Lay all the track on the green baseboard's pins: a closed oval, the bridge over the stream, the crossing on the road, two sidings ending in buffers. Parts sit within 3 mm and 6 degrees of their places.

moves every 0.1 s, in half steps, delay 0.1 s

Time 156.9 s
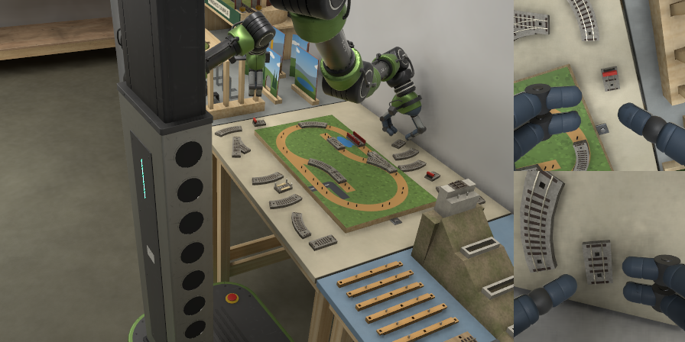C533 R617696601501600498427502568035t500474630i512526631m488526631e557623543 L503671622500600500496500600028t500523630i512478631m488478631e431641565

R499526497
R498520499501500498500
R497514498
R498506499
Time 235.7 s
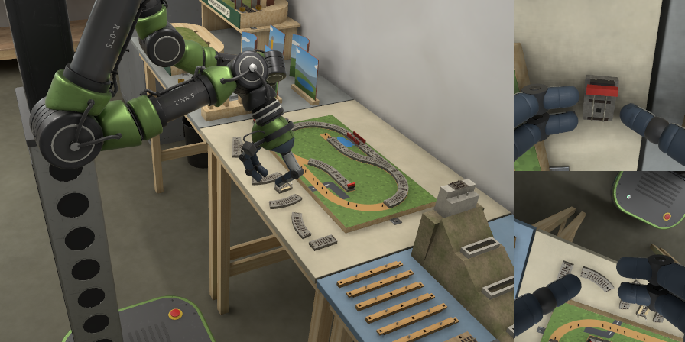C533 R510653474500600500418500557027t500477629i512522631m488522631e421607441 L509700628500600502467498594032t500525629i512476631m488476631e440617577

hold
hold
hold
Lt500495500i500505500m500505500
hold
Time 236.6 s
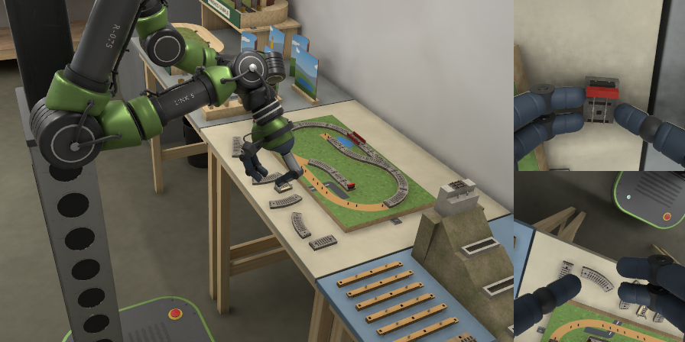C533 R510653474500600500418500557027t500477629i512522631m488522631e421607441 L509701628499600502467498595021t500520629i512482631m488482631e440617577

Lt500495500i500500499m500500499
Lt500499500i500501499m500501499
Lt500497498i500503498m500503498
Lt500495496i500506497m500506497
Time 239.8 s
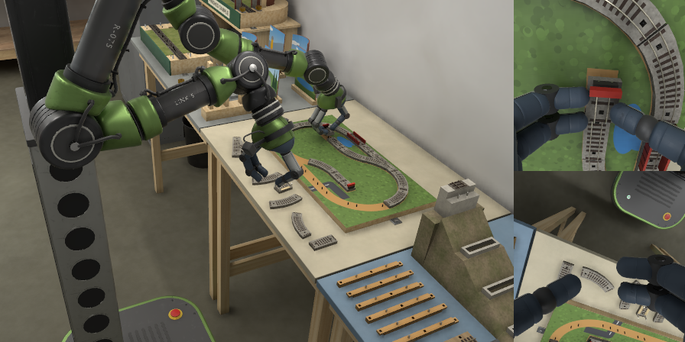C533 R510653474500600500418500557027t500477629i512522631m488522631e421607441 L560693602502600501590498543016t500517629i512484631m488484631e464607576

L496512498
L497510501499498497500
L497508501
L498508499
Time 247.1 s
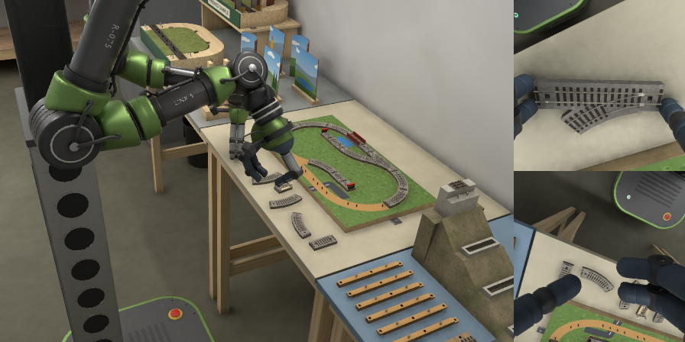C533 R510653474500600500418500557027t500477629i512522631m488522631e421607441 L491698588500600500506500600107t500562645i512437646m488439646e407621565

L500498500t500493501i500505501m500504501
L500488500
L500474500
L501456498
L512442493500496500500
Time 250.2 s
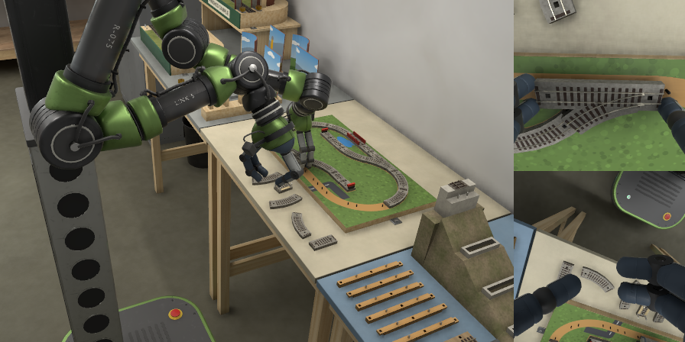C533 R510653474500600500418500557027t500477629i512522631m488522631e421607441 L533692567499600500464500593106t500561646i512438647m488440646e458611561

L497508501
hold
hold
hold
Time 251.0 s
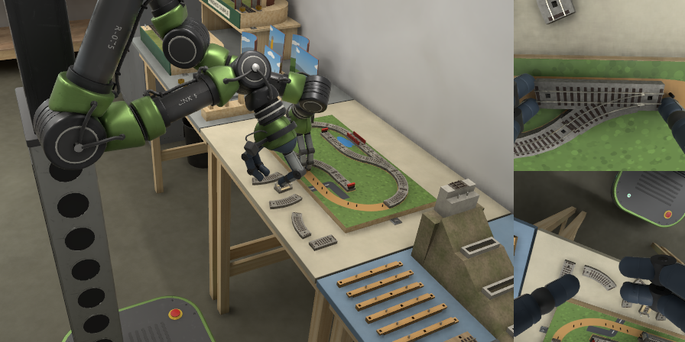C533 R512653475500600500419500559031t500475630i512524631m488524631e423608442 L533693567500600500464500593107t500562646i512437647m488439646e458611561

R549518512498522499500 L497468501t500503500i500496500m500496500
R557532516498524499500 L495458502t500504500i500496500m500496500
R563556517498526499500 L481454507500502500500i500499500m500496500
R563576517498526499500 L464458511500506500500t500502500
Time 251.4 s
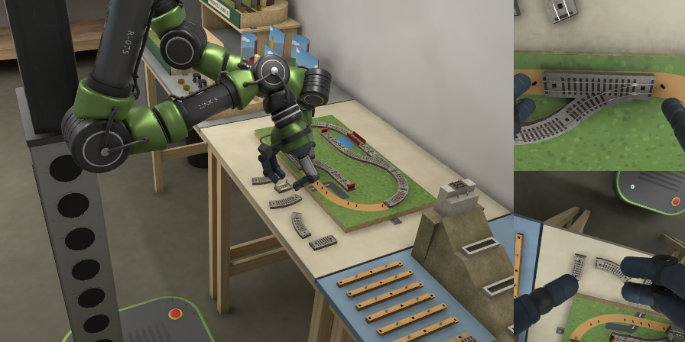C533 R521657477500600499427500569033t500475630i512524631m488525631e431614448 L533688567500600500464500593115t500566645i512433646m488435646e457612561

R563600517498528499500 L439462522500510500500i500501500
R561616516499528497500 L416466528500514500500
R560628518499526497500 L392468537500516500500m500501500
R560626518499526497500 L376470543500518500500
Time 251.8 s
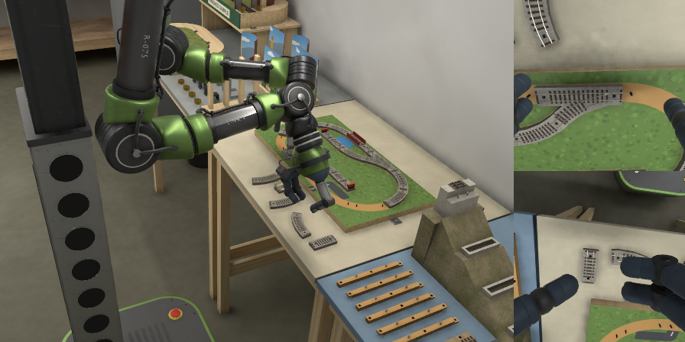C533 R533675480500600499440501580033t500475630i512525631m488525631e443618455 L523681571500600500470500595117t500567645i512434646m488433646e445617563

R555606515499524497500 L367472547500520500500
R548578512499520497500 L367474547502520501500
R536546508501516498500 L365478546502522501500
R525522508500510500500 L366480545502522501500
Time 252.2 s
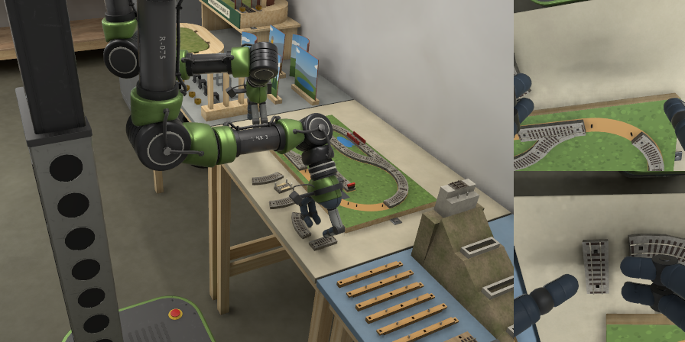C533 R542693482501600498452502587033t500475630i512525631m488525631e455621462 L500676579500600500481500598116t500567645i512434646m488434646e420621565

R514506504500506500500 L365482546500520500500
R504500502 L368482545500520500500
L368484545500520500500
L370486545502520501500
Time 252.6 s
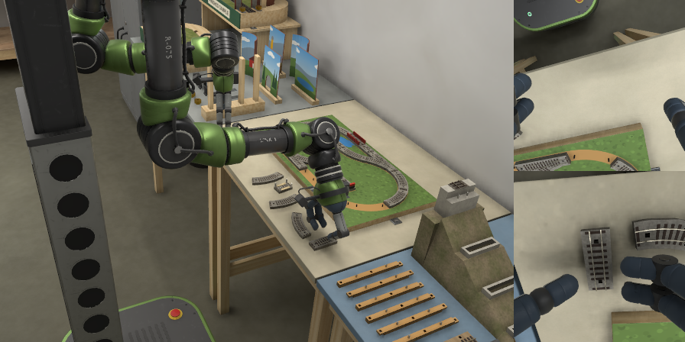C533 R545695483500600498455502589033t500475630i512525631m488525631e460621464 L477673587500600499494501600116t500567645i512434646m488434646e395619565

L381490541502518501500
L398492533502516501500
L422494525502512501500
L445496518502510501500
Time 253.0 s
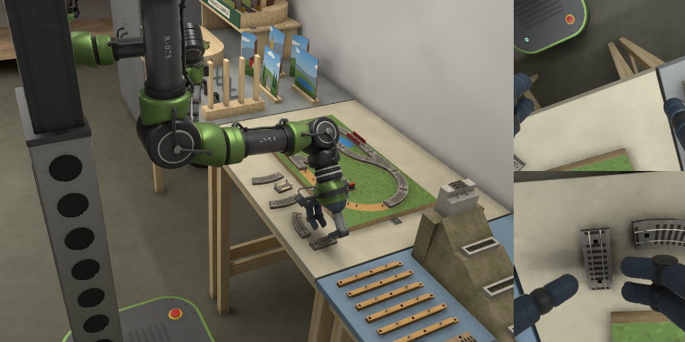C533 R545695483501600498455502589033t500475630i512525631m488525631e460621464 L457671594500600500505500600116t500567645i512434646m488434646e375611555

L471498510
L487500505
hold
hold
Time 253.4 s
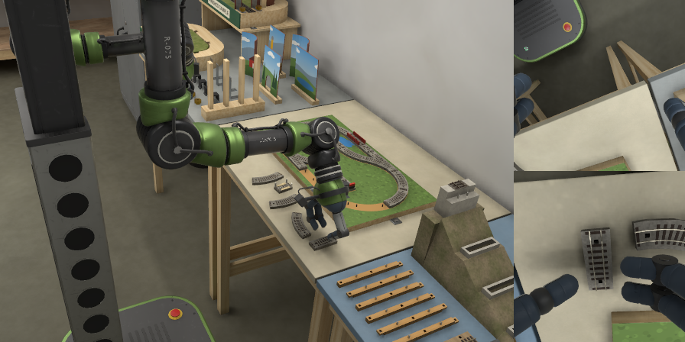C533 R545695483501600498455502589033t500475630i512525631m488525631e460621464 L452671596500600500508500600116t500567645i512434646m488434646e370607549

hold
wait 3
R496500498
hold
hold
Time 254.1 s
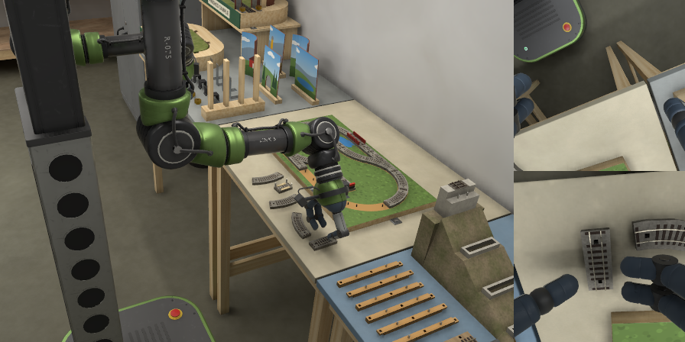C533 R545695483501600498455502589033t500475630i512525631m488525631e460621464 L452671596500600500508500600116t500567645i512434646m488434646e370607549

hold
R498510499
R498522499
R498528499
R498526499
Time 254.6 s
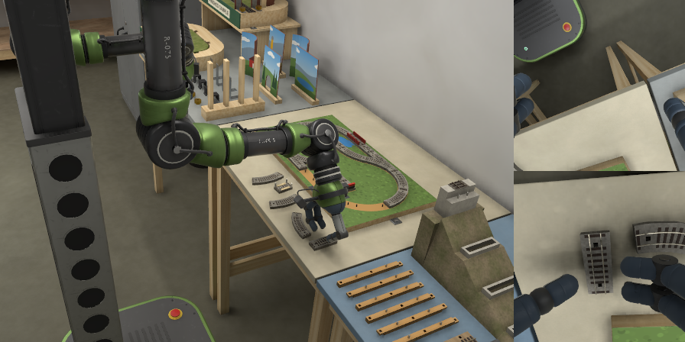C533 R544696483501600498455502589033t500475630i512525631m488525631e460621464 L452671596500600500508500600116t500567645i512434646m488434646e370607549

R500520500
R500514500
R500508500
hold
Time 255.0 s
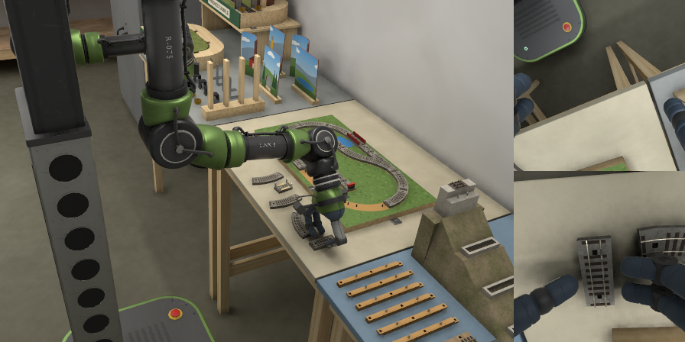C533 R544700483501600498455502589033t500475630i512525631m488525631e461621465 L452671596500600500508500600116t500567645i512434646m488434646e370607549

hold
hold
Rt500504500i500495500m500495500
Rt500505500i500494500
Rt500505500m500495500
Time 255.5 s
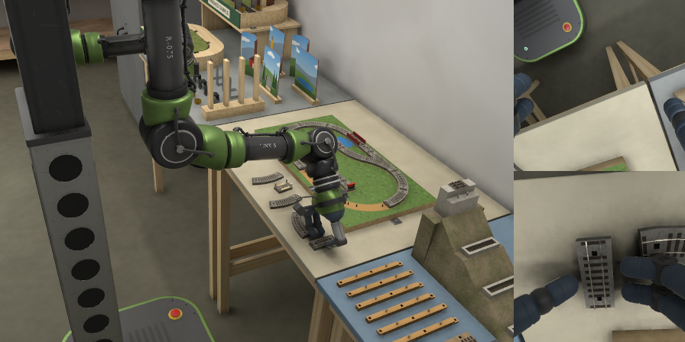C533 R544701483501600498455502589031t500475630i512524631m488524631e461621465 L452671596500600500508500600116t500567645i512434646m488434646e370607549

Rt500505500i500494500m500494500
Rt500505500i500494500m500495500
Rt500505500i500494500m500494500
Rt500501499i500499499m500499499
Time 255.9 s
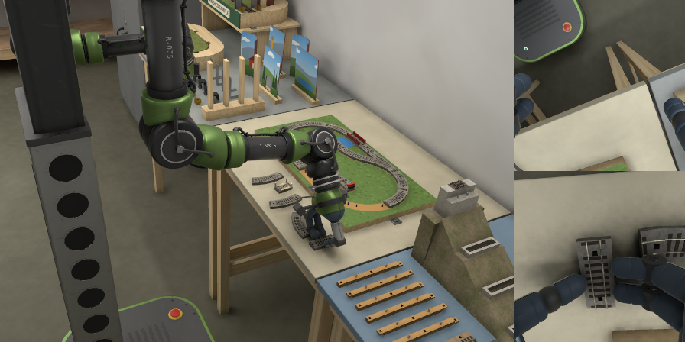C533 R544701483501600498455502589018t500482630i512517631m488517631e461621465 L452671596500600500508500600116t500567645i512434646m488434646e370607549

Rt500502498i500498498m500498498
R498500499t500503498m500498498
R498494499t500505498i500496498m500496498
R498484499
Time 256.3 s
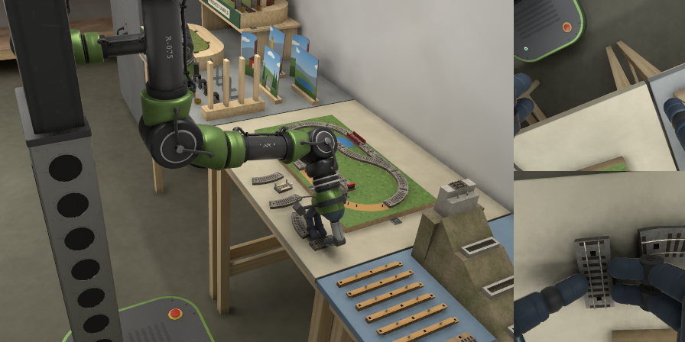C533 R544701483501600498455502589016t500483629i512516631m488516630e461621465 L452671596500600500508500600116t500567645i512434646m488434646e370607549

R498470499t500506497i500495498
R499456502
R498446513500490500500t500507496m500495498
R499444530500478500500i500494497
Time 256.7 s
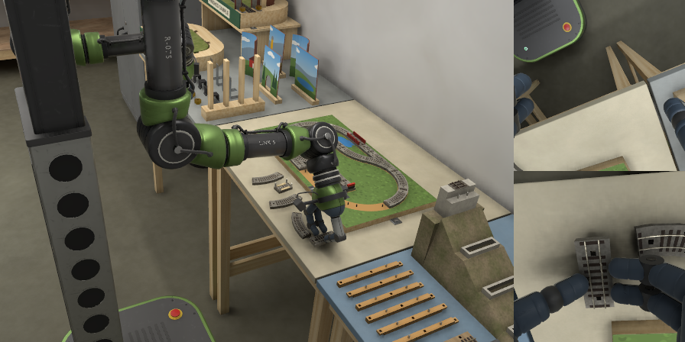C533 R544697483501600498455502589016t500483629i512516631m488516630e460621464 L452671596500600500508500600116t500567645i512434646m488434646e370607549

R497454554500462500500
R495468575502448501500
R495482595502434501500
R494492610502424501500
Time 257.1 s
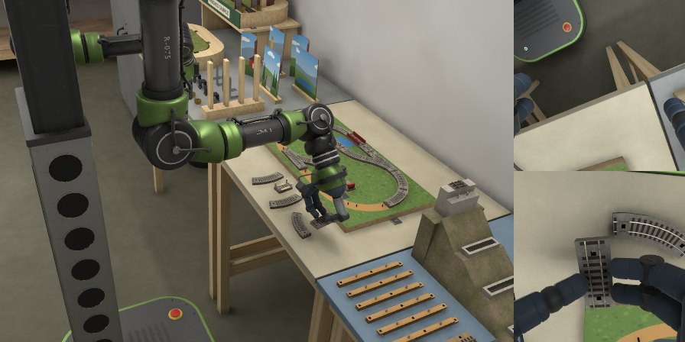C533 R544688491501600498439502579016t500483629i512516631m488516630e459621463 L452671596500600500508500600116t500567645i512434646m488434646e370607549

R493498616500418500500
R494500619502416501500
R493500621503416499500
R493498621503416499500
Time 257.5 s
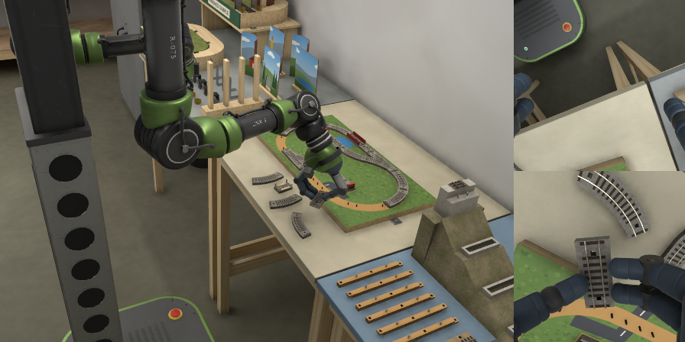C533 R543688510501600498409502542016t500483629i512516631m488516630e461621464 L452671596500600500508500600116t500567645i512434646m488434646e370607549

R492502620503416499500
R495504617503418499500
R496514607502424501500
R496520593503436499500
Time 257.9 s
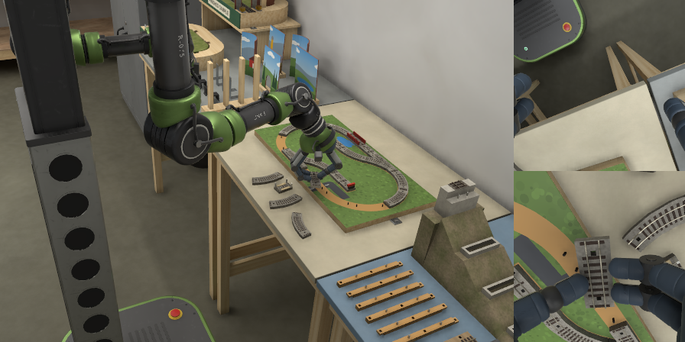C533 R542688532502600499400502493016t500483629i512516631m488516630e465621468 L452671596500600500508500600116t500567645i512434646m488434646e370607549

R496522569503450499500
R496520549503466499500
R499512526502480501500
R499506511
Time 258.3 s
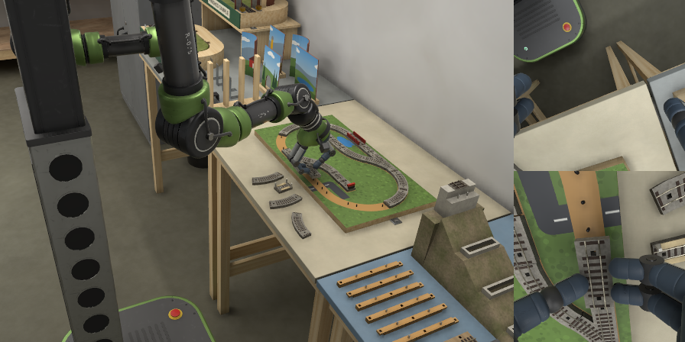C533 R541691545502600500408502460016t500483629i512516631m488516630e469621473 L452671596500600500508500600116t500567645i512434646m488434646e370607549

hold
hold
hold
R498504499
R498510499501502498500
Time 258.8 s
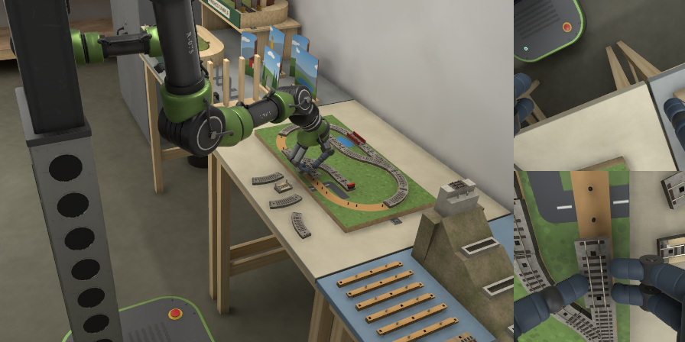C533 R541692547502600501410502457016t500483629i512516631m488516630e470621474 L452671596500600500508500600116t500567645i512434646m488434646e370607549

R496512500
R496510498
R496510498
R499510497
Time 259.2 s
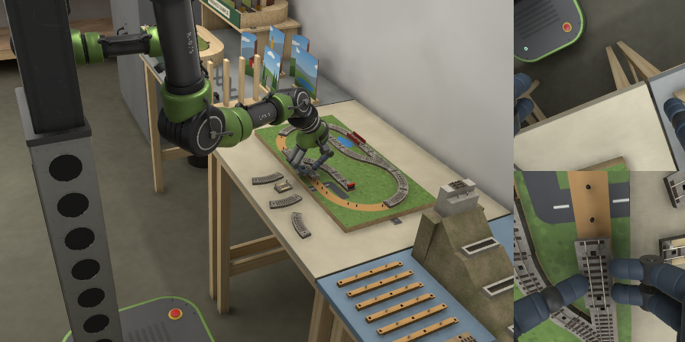C533 R541694547502600501409503458016t500483629i512516631m488516630e470621474 L452671596500600500508500600116t500567645i512434646m488434646e370607549

R500508500
R500506500
R500504500
hold
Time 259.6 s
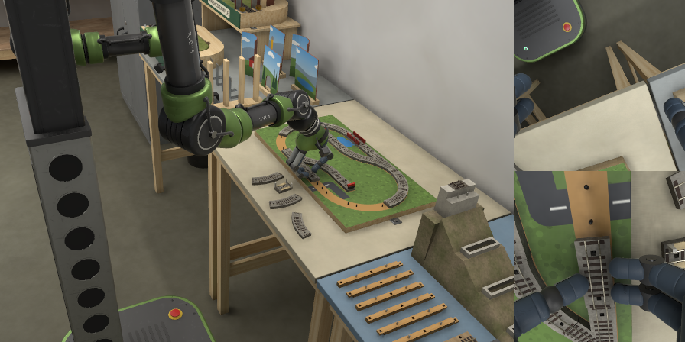C533 R541696547502600501409503458016t500483629i512516631m488516630e470620474 L452671596500600500508500600116t500567645i512434646m488434646e370607549

hold
hold
Rt500504498i500497499m500497499
R498498499t500501500i500499500m500499500
Rt500498500i500502500m500502500
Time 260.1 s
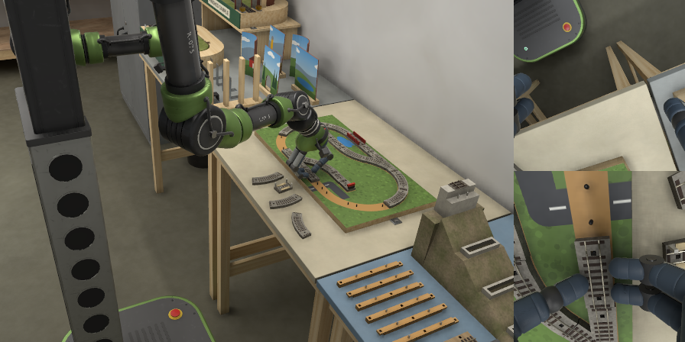C533 R541696547502600501409503458016t500483629i512516631m488516630e471620474 L452671596500600500508500600116t500567645i512434646m488434646e370607549

Rt500497500i500503500m500503500
Rt500495500i500505500m500505500
Rt500492500i500509500m500509500
Rm500507500
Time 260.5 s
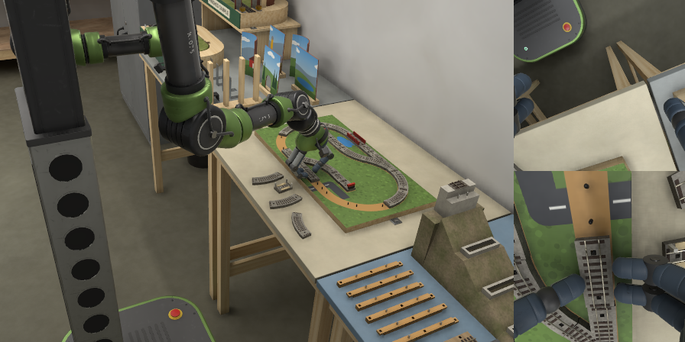C533 R541696547502600501409503458023t500479629i512519631m488519631e470620474 L452671596500600500508500600116t500567645i512434646m488434646e370607549

hold
Rt500498500
hold
R499494497
R499486497
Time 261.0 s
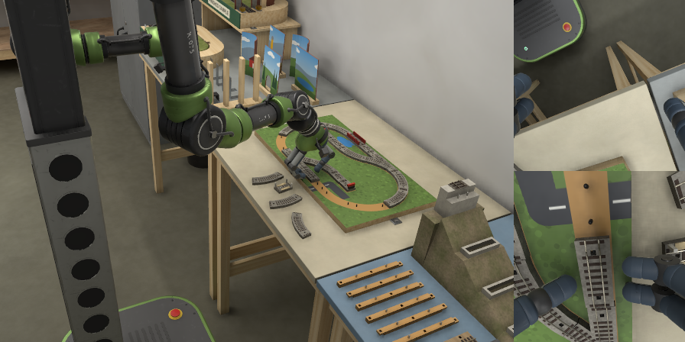C533 R541696547502600501409503458035t500473629i512526631m488525631e470620474 L452671596500600500508500600116t500567645i512434646m488434646e370607549

R499474497
R498462499
R498460490
R494466475500502500500
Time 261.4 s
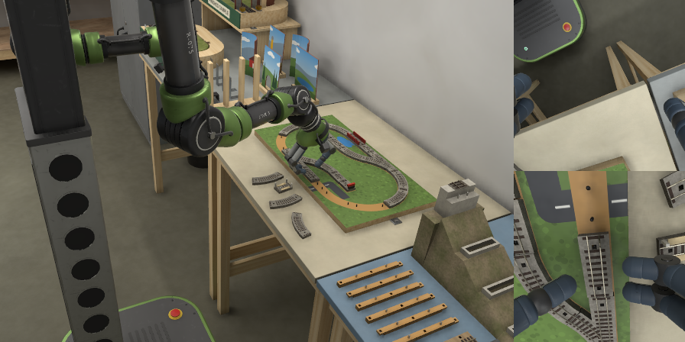C533 R541691547502600501409503458035t500473629i512526631m488525631e470621474 L452671596500600500508500600116t500567645i512434646m488434646e370607549

R488478450500506500500
R482486425500510500500
R477494398500514500500
R474496379500516500500
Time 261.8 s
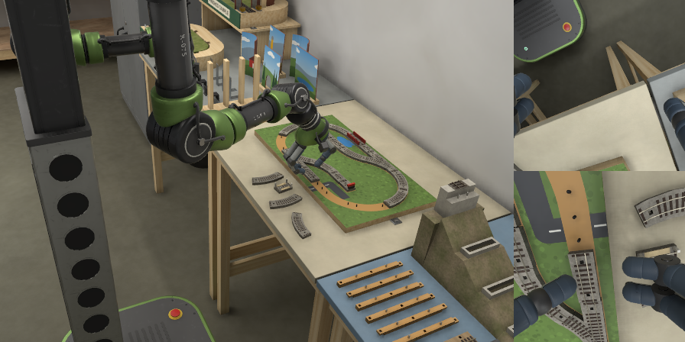C533 R539688538502600501408503461035t500473629i512526631m488525631e466621468 L452671596500600500508500600116t500567645i512434646m488434646e370607549

R471500366500518500500
R470504362500518500500
R472514369498518499500
R475526384498514499500
